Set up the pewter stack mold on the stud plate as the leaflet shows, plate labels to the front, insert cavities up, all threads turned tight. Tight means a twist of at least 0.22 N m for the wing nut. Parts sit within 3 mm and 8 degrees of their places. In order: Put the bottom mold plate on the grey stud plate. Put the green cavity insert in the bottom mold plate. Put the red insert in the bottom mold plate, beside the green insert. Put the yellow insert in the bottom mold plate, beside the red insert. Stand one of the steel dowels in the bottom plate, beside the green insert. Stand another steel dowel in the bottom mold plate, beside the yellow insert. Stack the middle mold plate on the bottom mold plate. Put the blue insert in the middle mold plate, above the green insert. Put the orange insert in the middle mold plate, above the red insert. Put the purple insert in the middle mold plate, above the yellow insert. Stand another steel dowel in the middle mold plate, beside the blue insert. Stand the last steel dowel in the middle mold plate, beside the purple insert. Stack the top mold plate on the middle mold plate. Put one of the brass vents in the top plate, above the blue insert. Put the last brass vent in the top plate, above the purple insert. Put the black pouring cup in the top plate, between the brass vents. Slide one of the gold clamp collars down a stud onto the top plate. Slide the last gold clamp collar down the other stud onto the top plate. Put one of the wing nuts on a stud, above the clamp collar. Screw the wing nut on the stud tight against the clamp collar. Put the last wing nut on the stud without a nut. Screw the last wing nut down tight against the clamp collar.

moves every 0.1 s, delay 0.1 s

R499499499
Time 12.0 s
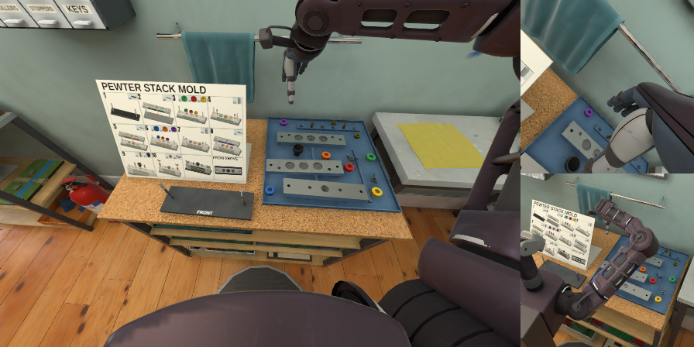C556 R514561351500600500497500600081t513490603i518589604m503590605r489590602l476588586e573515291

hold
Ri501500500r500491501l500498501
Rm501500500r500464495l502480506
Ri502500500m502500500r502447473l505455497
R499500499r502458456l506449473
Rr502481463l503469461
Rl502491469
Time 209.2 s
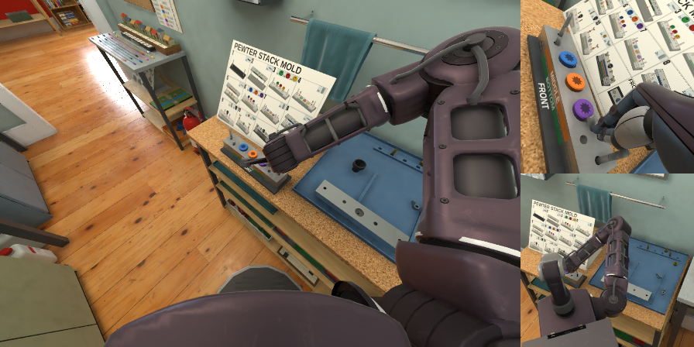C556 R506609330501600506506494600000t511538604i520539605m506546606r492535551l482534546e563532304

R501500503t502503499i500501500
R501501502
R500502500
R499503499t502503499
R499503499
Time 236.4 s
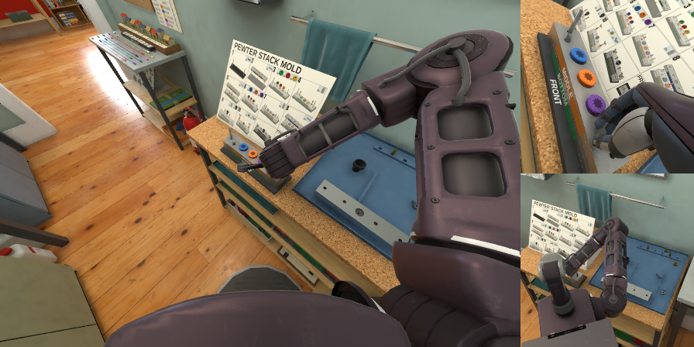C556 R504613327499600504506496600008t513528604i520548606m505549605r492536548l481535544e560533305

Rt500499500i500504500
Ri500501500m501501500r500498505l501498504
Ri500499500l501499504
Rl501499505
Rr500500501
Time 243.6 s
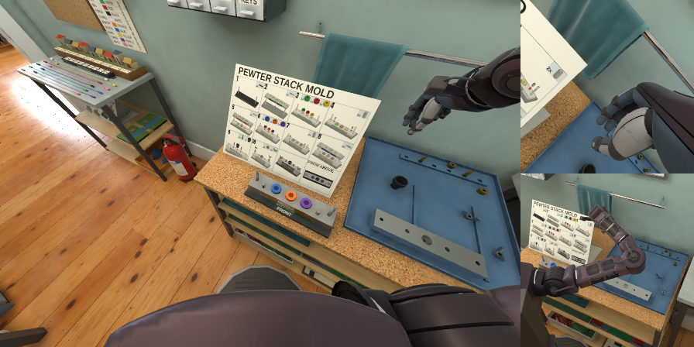C556 R582568324500600502533498595014t513526604i520553606m506553605r492534555l482533551e611540246

R499501500e502496499
Re502494499
Re501493499
Re501492498
Re501493498
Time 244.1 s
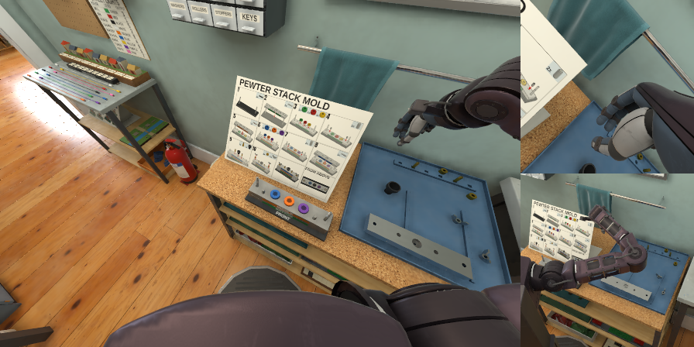C556 R582578324500600502533498595014t513526604i520553606m506553605r492534555l482533551e612546245

R499499500e501492498
Re501493499
Re501495499
hold
hold
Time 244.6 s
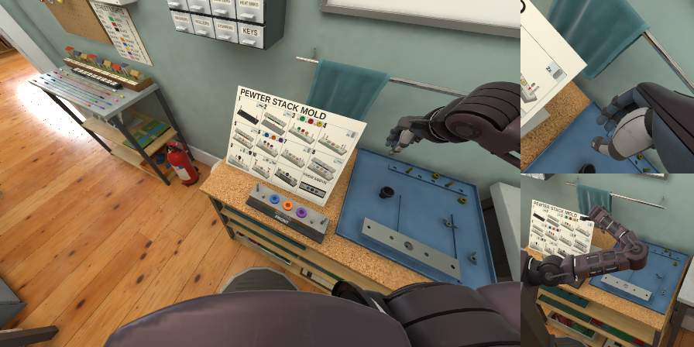C556 R583585324500600502533498595014t513526604i520553606m506553605r492534555l482533551e613549245

hold
hold
R496506493t500498500i500502500m500502500
R494514485t500486500i500514500m500514500
R495525475500501500500t500476500i500524500m500523500e502531480
R498532467e499538470
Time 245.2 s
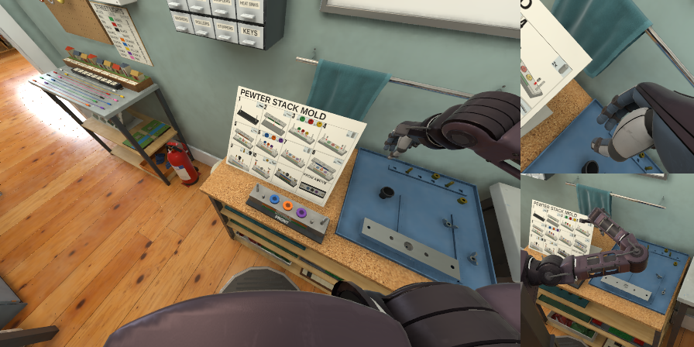C556 R581588321500600502533498595022t513522605i520557606m506557606r492534555l482533551e613553243

R507535462499503500500e497539457
R516533462499504500500e493532450
R522533461499504500500e490520443
R525532461499504500500e487509443
R526531462499505499500e486499446
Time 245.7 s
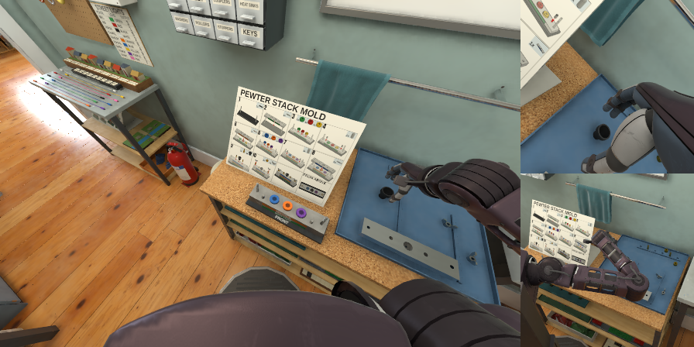C556 R587605303499600501537499593062t513502604i520577606m506576605r492534555l482533551e610570221

R526531463499505499500e483498450
R526531463499504500500e478504453
R525531465499504500500e477506458
R521531469500504500500
R516529475500503500500e487497478
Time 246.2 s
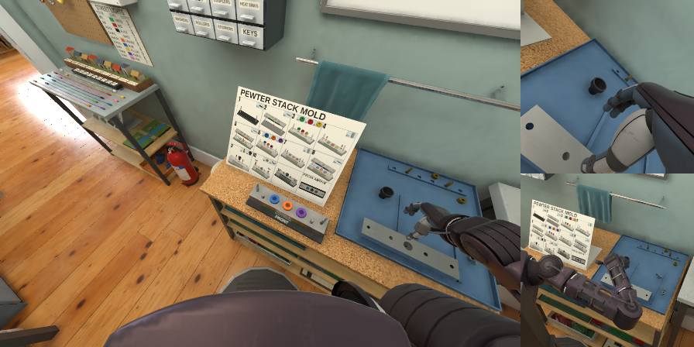C556 R600622284500600500544500590062t512502604i520577606m506576605r492534555l482533551e601571196

R511523483499502500500e495492489
R506516491e499494496
R503508496500501499500e499498499
Re499500498
hold
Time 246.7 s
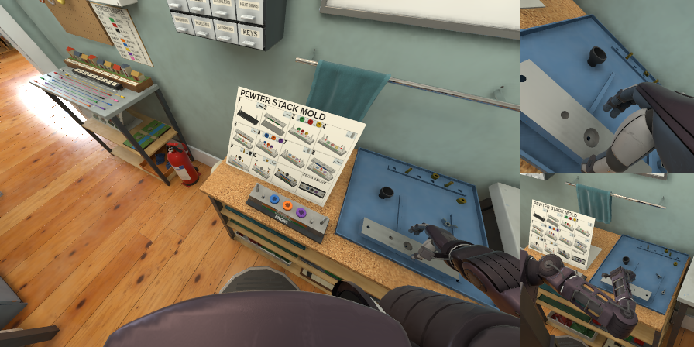C556 R606632275500600500547500588062t512502604i520577606m506576605r492534555l482533551e597569190

hold
hold
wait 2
R499500503
hold
hold
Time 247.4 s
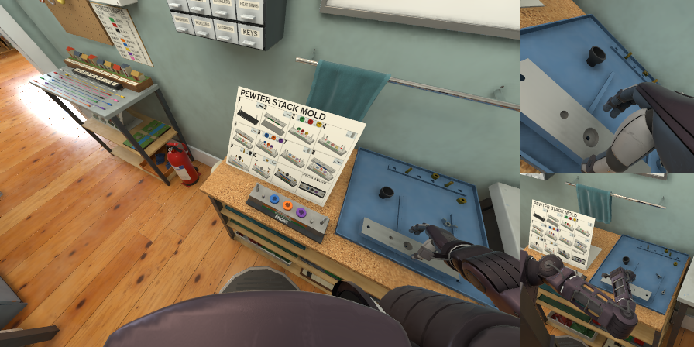C556 R606632276500600500547500588062t512502604i520577606m506576605r492534555l482533551e597570190

hold
R499502500500500501500
R499505499501500502500
R500506499502500503500
R500505500502500503500
R499503500
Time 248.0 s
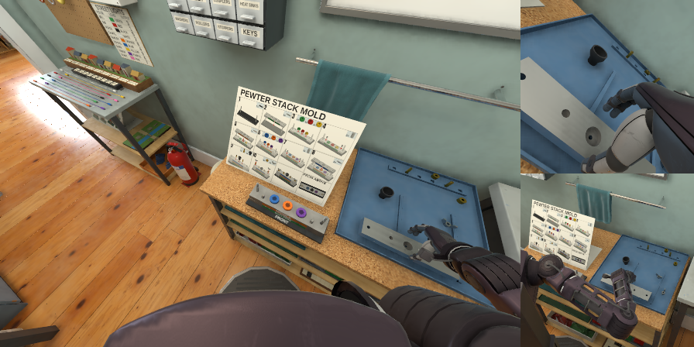C556 R606634275498600502548500588062t512502604i520577606m506576605r492534555l482533551e597570190

R499502500
hold
hold
hold
R499501501
R499503501
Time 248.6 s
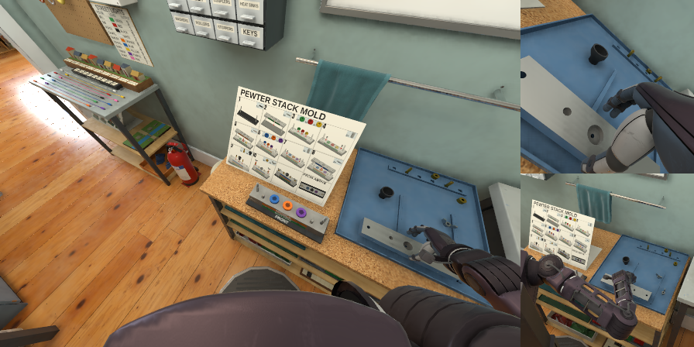C556 R606635275496600503547500588062t512502604i520577606m506576605r492534555l482533551e596570189

R499505501
R499505501
R498505501
R498505501
R499506501
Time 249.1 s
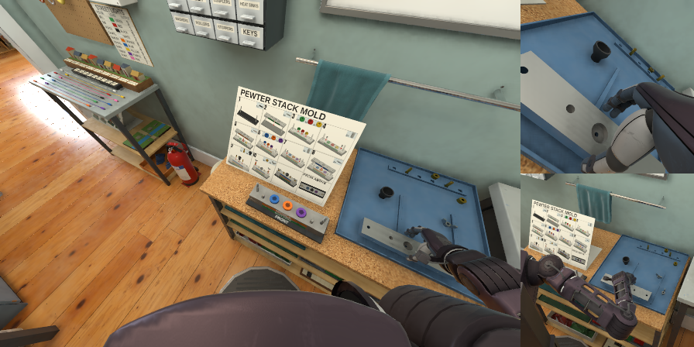C556 R606637275496600503547500588062t512502604i520577606m506576605r492534555l482533551e596571190

R499506501
R499506501
R499505501
R499504501
hold
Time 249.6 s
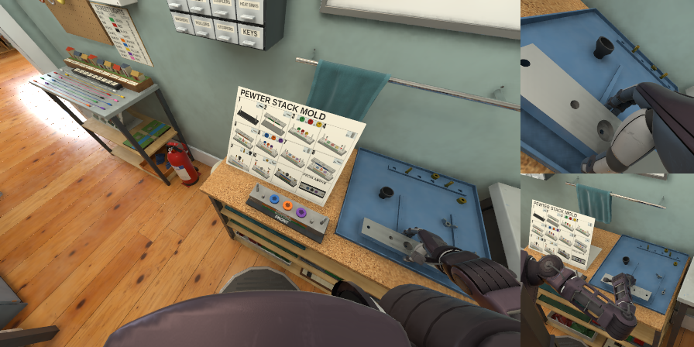C556 R606640275496600503547500588062t512502604i520577606m506576605r492534555l482533551e596573190

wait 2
Rt500506500i500496500m500495500
hold
Rt500505500i500496500m500495500
Rt500505500i500496500m499500500
Rt500500501
Rt500506500i500498500m500496499l500500499
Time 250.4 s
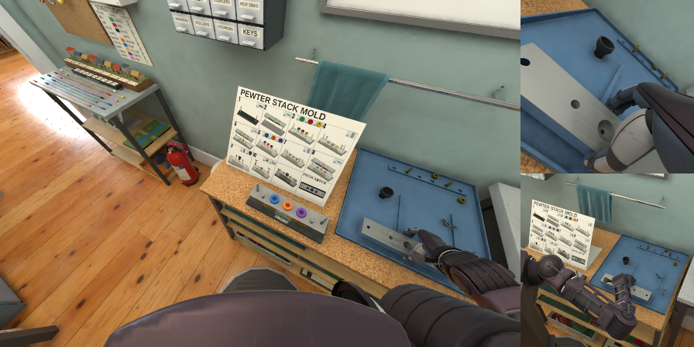C556 R606641276496600503547500588054t513507605i520573606m505574605r492534555l482533551e596573190

Rt501518498i499493500m500490498r500500498l500500498
Rt502529494i499487499m500485497
Rt502530493i499485499m500484497r500500497l501500498
Rt502531493i499484498m500483497l501500498
Rt502530493r500500498
Rr500500498l500500498
Rr500500498l500500498
R499498500
R498489501r500500498l500500498
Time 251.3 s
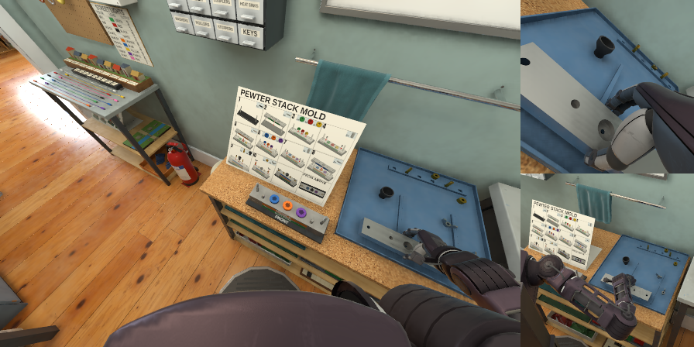C556 R606641275496600503547500588050t513509605i520572605m506572605r492533551l482533546e596573190

R497477502500499500500
R490464508500495500500e506481500
R481455513500491499500r499501499l500501499
R472458518501486499500
R468467521500482499500
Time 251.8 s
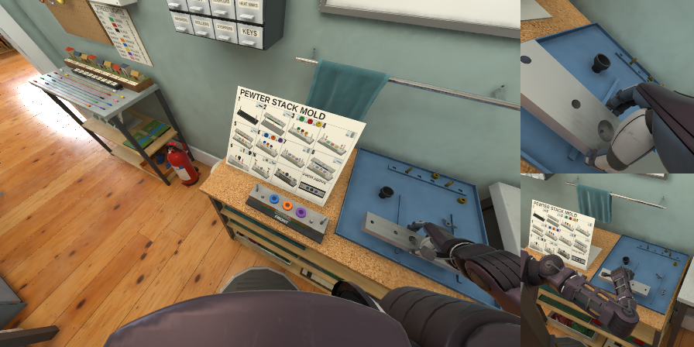C556 R602628278496600502542500591050t513509605i520572605m506572605r492534549l482534544e598566191

R467475520500480499500
R468477518501479499500r500501499l500501499e511489518
R470479515501480500500e509492517
R472481513501480500500
R473483511500480499500
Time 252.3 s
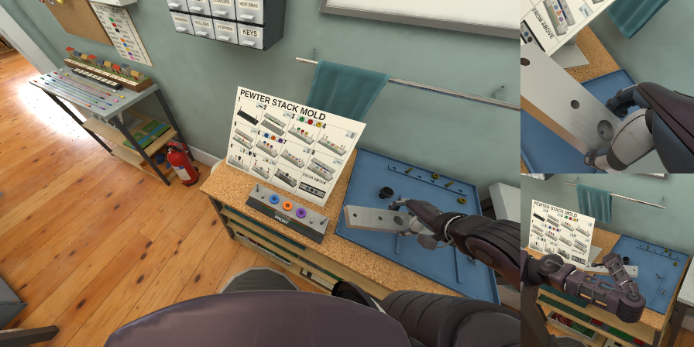C556 R587616287497600502509499600050t513509605i520572605m506572605r491535547l482535543e604559199

R474483510500480499500
R475485510500481500500
R476486509501480500500
R477486508501480500500e505499519
R477486507501480499500e505502518
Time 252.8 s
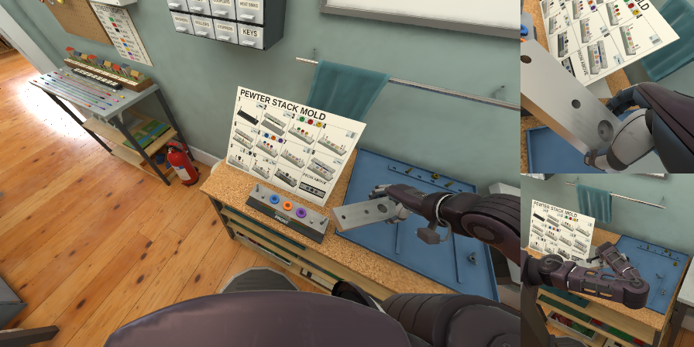C556 R574608292498600501473498596050t513509605i520572605m506572605r492535547l482535543e609555209

R478487507500480499500
R478488506500480500500
R479489506500481500500
R479489505500481500500
R479489505500480500500
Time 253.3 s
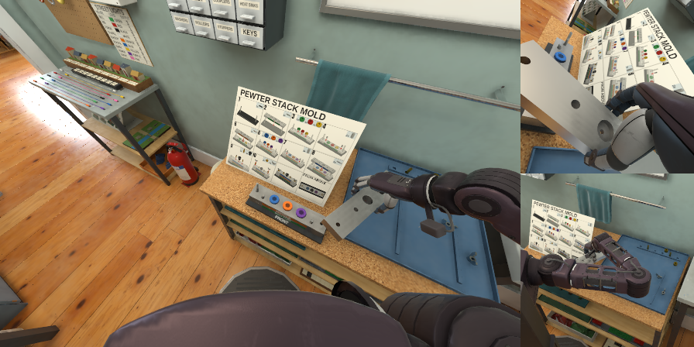C556 R564603295498600501441498581050t513509605i520572605m506572605r492535547l482535543e612555220

R480489505501480500500
R481491505501480499500
R481492504500480499500
R481495504500480500500
R481496504500480500500
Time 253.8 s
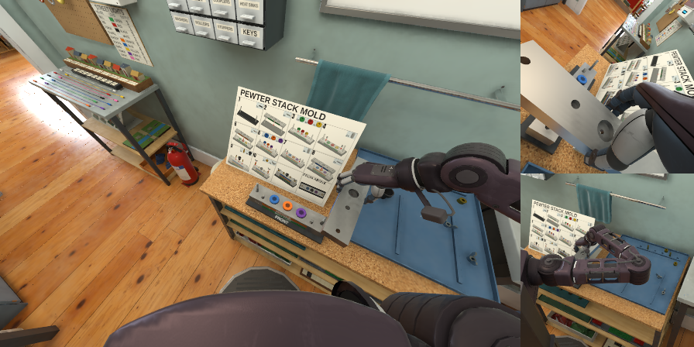C556 R554599298499600501416499555050t513509605i520572605m506572605r492535547l482535543e613554233

R482498503500480500500
R482499503500480500500
R482501503500480500500
R482502503500480499500
R483504503501481500500
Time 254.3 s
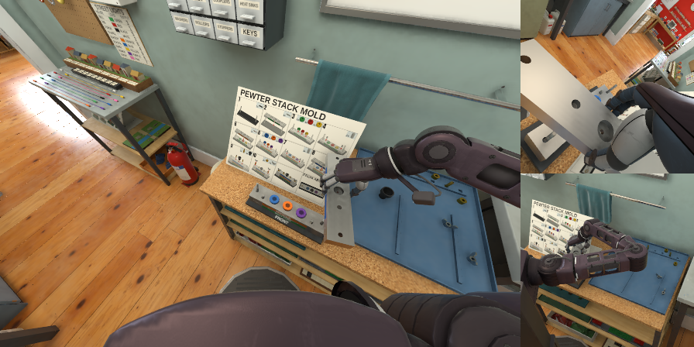C556 R545600300499600500402499521050t513509605i520572605m506572605r492535547l482535543e612553248

R484505503501481500500
R484506502500480500500
R483505502500480499500
R484505502500481499500e489498529
R484505502500480500500
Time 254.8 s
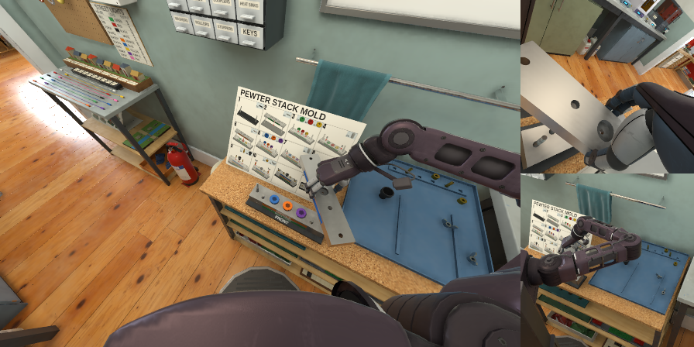C556 R537604302499600501401499486050t513509605i520572605m506572605r492535547l482535543e608554262

R485505503500480500500
R485505502500480500500
R485505502501480500500
R485505502501481499500
R485505502500481499500
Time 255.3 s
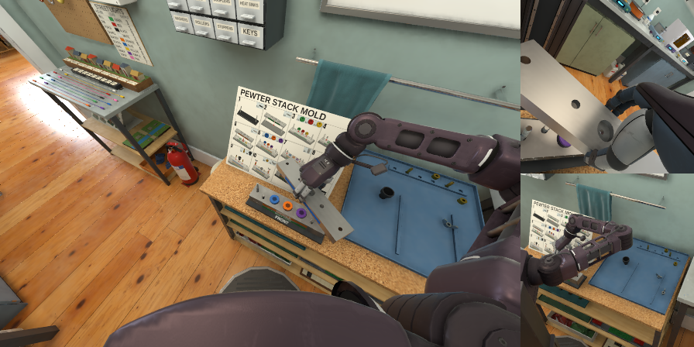C556 R530608303499600500412499452050t513509605i520572605m506572605r492535547l482535543e600555277

R485504502500480500500e479501525
R486504501500480500500e480495523
R486505501500481500500e478491523
R487504501500482500500e479489521
R489503501501484500500
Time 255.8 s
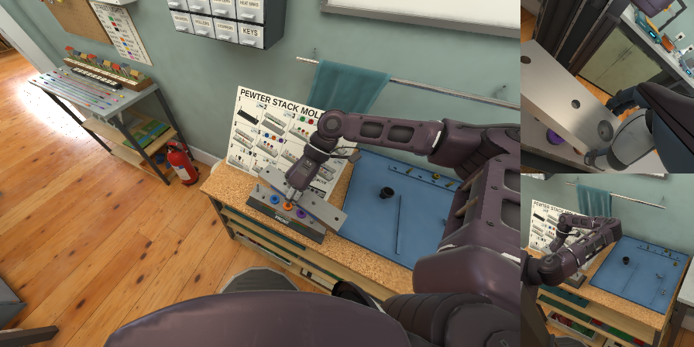C556 R523612305499600500434499424050t513509605i520572605m506572605r492535547l482535543e590554289

R492503501501488499500
R494502500500492499500
hold
hold
hold
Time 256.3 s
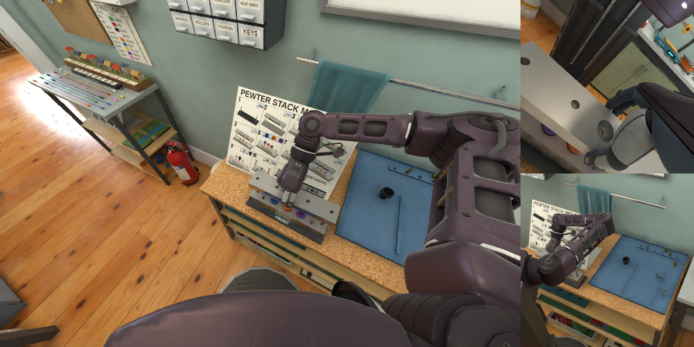C556 R520615306500600500450500413050t513509605i520572605m506572605r492535547l482535543e583554295

hold
hold
R499497498
R499497497
Re500486500
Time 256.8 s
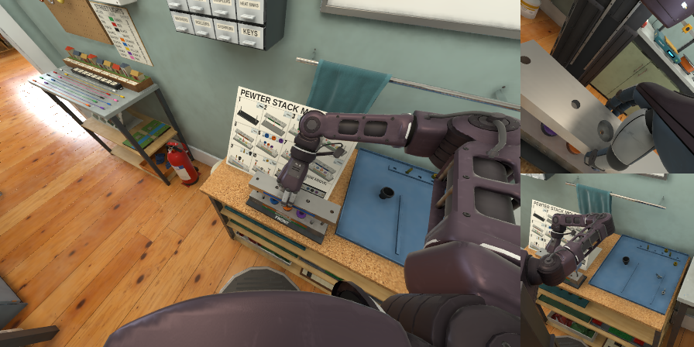C556 R520615305500600500450500413050t513509605i520572605m506572605r492535547l482535543e583554295

Re498487501
hold
hold
R499498498502500501500
R499500498503500502500
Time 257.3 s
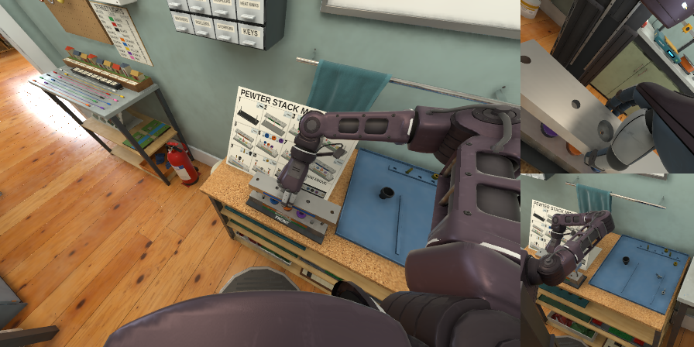C556 R520615305500600500450500413050t513509605i520572605m506572605r492535547l482535543e583551296

R499502499503500502500
R499503499502500502500
hold
hold
hold
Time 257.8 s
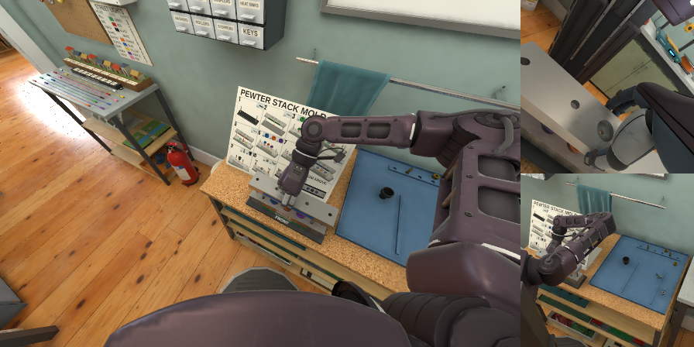C556 R519617305497600504450501414050t513509605i520572605m506572605r492535547l482535543e584552295

R498497499500500499500
R498497500500500498500
R498498500500501498500
R498501499
R499503499
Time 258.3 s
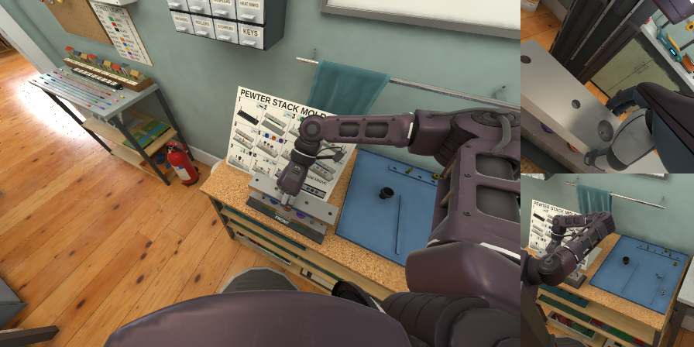C556 R519617305499600503450502414050t513509605i520572605m506572605r492535547l482535543e583552295

R499503499
R499502499
hold
hold
hold
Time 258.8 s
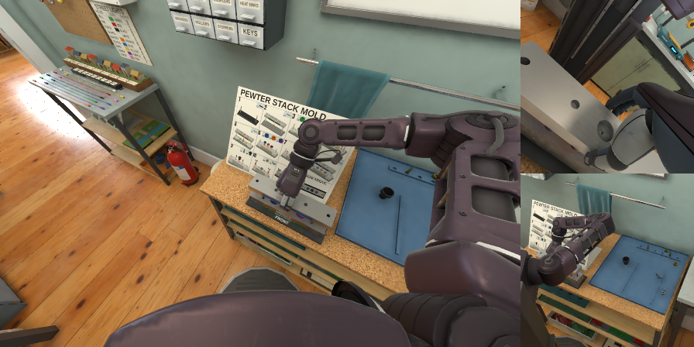C556 R519619305499600503449502414050t513509605i520572605m506572605r492535547l482535543e583553296

hold
R499499499
R500501498499499500500
R499503498
R499503499
R499503499
R499503498
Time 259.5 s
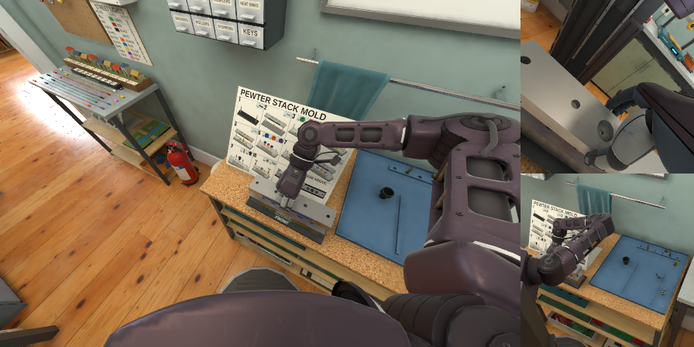C556 R519621305499600502450501413050t513509605i520572605m506572605r492535547l482535543e583555296

R499503498
R499502499
R499502499
R498503499
R498503499
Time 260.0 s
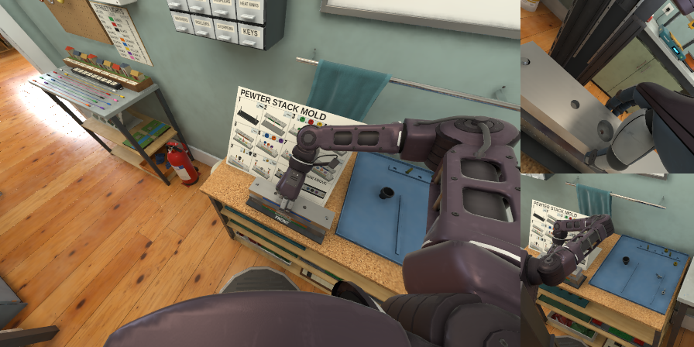C556 R519624305499600502450501413050t513509605i520572605m506572605r492535547l482535543e582556296

R499503499
R499502499
R499502498e500499500
R499502499e499498501
R499503499
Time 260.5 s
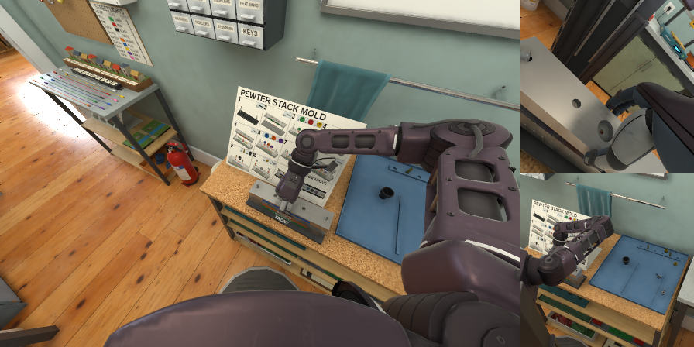C556 R519627305499600502450501413050t513509605i520572605m506572605r492535547l482535543e582558296

R499503499
R499503499
R499503499
R499502499
hold
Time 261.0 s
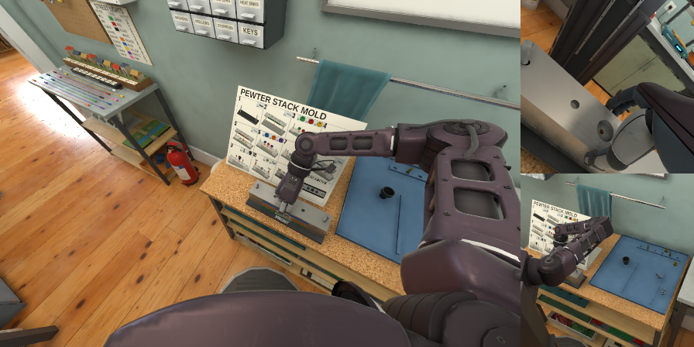C556 R519629305499600502450501413050t513509605i520572605m506572605r492535547l482535543e581559297

R499500499
R499497499
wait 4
R499498499
R499500499t501519497i499491499m500490498r500501500
Rt500503500i500498500m500498500r500501500
Rt500498500i500502500m500502500r500499500
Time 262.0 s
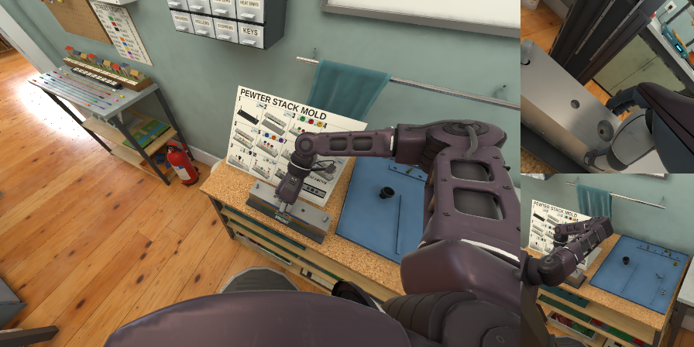C556 R519630305499600502450501413050t513509605i520572605m506572605r492535547l482535543e581559297

R499499499t500497500i500504500m500504500r500499500
Rt500491499i500508500m500508500r500499501l500499501
Ri500506500r500500502
Rt500496500i500501500m500501500r500499505l500498504
Rt500501500r500499504l500499503
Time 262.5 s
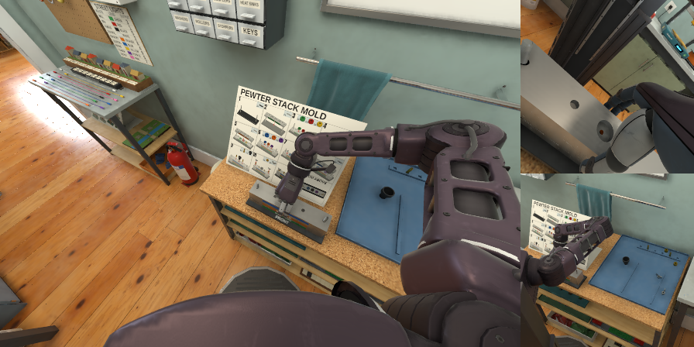C556 R519629305499600502450501413068t513499604i520579605m506580606r492534549l481534544e581559297

Rl501499504
Rr500500502l501500503
Rt500501500l501500503
Rm499500500r500500502
Rr500500502
hold
R499494499
